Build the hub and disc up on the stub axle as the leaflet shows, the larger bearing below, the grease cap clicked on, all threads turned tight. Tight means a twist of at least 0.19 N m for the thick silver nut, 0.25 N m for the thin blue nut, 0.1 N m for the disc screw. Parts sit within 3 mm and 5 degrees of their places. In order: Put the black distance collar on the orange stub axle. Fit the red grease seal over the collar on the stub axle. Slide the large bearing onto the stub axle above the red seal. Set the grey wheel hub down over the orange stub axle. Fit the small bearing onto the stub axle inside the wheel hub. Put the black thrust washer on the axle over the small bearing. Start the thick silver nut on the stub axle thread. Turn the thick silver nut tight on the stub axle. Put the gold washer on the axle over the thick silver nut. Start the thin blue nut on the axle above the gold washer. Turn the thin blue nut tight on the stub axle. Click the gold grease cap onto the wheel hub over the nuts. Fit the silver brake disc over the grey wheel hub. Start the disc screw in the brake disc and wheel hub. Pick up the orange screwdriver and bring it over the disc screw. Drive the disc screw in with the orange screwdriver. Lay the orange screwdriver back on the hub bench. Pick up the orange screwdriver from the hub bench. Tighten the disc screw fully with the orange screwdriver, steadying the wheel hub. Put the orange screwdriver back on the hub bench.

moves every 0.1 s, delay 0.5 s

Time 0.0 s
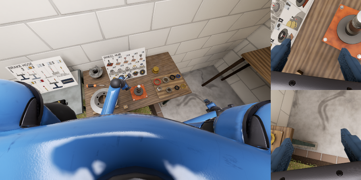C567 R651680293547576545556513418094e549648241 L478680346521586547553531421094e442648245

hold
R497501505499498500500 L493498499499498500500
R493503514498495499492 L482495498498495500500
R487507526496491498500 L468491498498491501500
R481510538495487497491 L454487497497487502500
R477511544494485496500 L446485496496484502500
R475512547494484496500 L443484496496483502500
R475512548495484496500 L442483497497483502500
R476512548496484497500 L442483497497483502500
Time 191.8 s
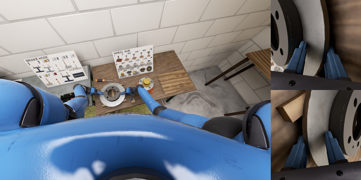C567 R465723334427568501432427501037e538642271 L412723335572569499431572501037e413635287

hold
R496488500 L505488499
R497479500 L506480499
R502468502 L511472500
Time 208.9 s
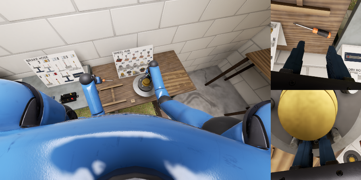C567 R535700368502600504423499564018e545637286 L418668342488591541402496481044e445648249

R519467486503506499500
R532473478506509498500
R542482471507512498500
R547486468508513498500
R547486467509513498500
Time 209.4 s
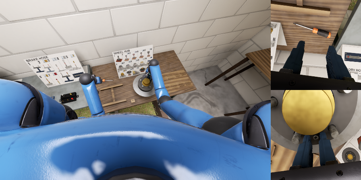C567 R535693367502600505424499565018e546638284 L418668342488591541402496481044e445648249

R547486468509514498500
R547486468509514498500
R547485468509513499500
R547485468509513499500
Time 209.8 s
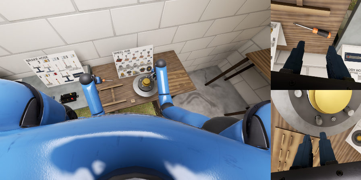C567 R550683357506599513434494575018e551644269 L418668342488591541402496481044e445648249

R546486469509513500500
R543487471509512500500
R534490477507509500500
R522493485505506500500
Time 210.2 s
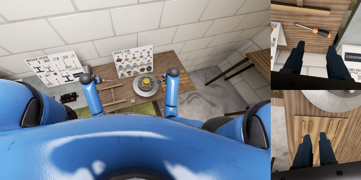C567 R571676342512596525450483585018e553648251 L418668342488591541402496481044e445648249

R511496493
R503499498
R501500500500501499500
hold
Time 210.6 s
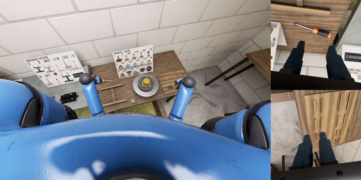C567 R588670330516592535465472590018e551649242 L418668342488591541402496481044e445648249

R500500500500500500500
B500500499
B498499491
B496498476
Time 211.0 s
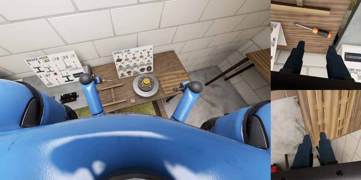C567 R594668326518591538470468590018e550648239 L418668342488591541402496481044e445648249

B493496459
B491495446
B489494439
B489494436
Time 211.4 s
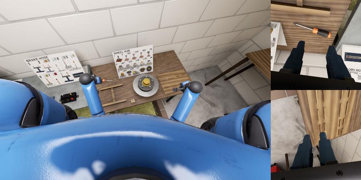C567 R594669326519590538470468590018e550648239 L418668342488591541402496481044e445648249

B490495438
B491496445
B493496457
B496497473
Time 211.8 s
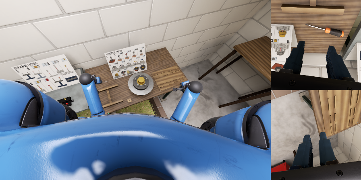C567 R594669326519591538470468590018e551648236 L418669342488591541402496481044e446648249

B498499489
hold
hold
hold
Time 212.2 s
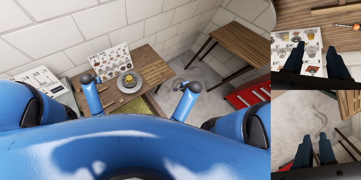C567 R594669326519591538470468590018e550648238 L418668343488591541402496481044e445648250

hold
hold
L491506499499505503500
L479514500497512506497
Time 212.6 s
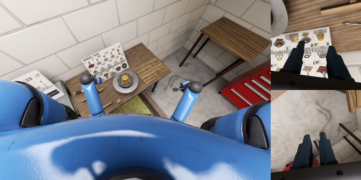C567 R594669326519591538470468590018e550648239 L418668342488591541402496481044e445648249

L466523501496519509500
L456530501494525512500
L452533500493528513500
L451533500493528513500
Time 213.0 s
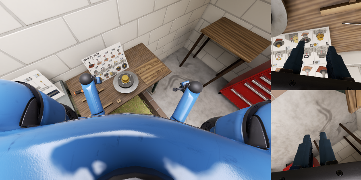C567 R594669326519591538470468590018e550648239 L418668342488591541402496481044e445648249

L451534499494528513500
L451534499494529513500
L450533500493529513500
L450533500492529513500
